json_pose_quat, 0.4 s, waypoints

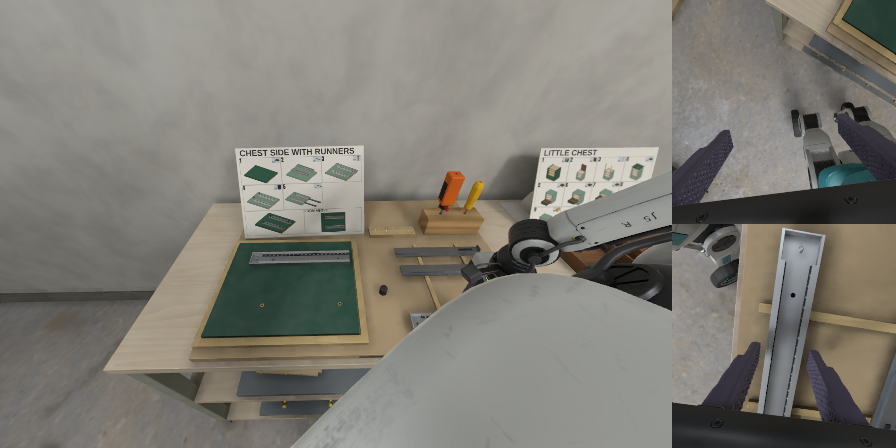R 134 -463 839, 0 0 -100, 80 -60 0, 58. L 330 240 1146, 0 0 -100, 0 -100 0, 128. Base. Head -39 41. Camera 136 -53 1362, 59 -47 -66, -63 -78 0
{"right": {"position": [0.134, -0.463, 0.839], "rotation": [0.001, -0.895, -0.445, -0.002], "gripper": 0.058}, "left": {"position": [0.330, 0.240, 1.146], "rotation": [0.001, 1.000, 0.001, 0.000], "gripper": 0.128}, "base": [0.000, 0.000, 0.000], "head": [-0.676, 0.720]}

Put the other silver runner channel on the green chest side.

{"right": {"position": [0.133, -0.465, 0.823], "rotation": [0.001, -0.896, -0.443, -0.001]}, "head": [-0.671, 0.714]}
